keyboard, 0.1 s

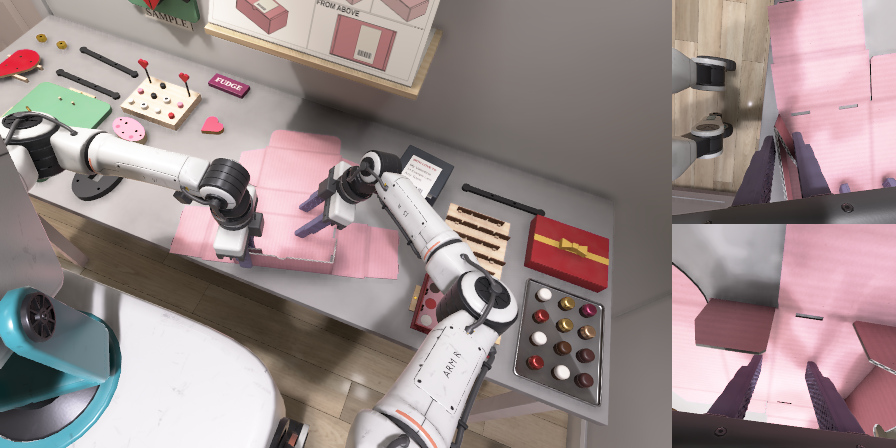R -22 782 453, -54 84 5, -10 0 -100, 58. L -134 757 348, 0 100 0, 9 0 100, 24. Base. Camera 1601, 6 87 49, 100 -7 0

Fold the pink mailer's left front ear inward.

L> r2 z3
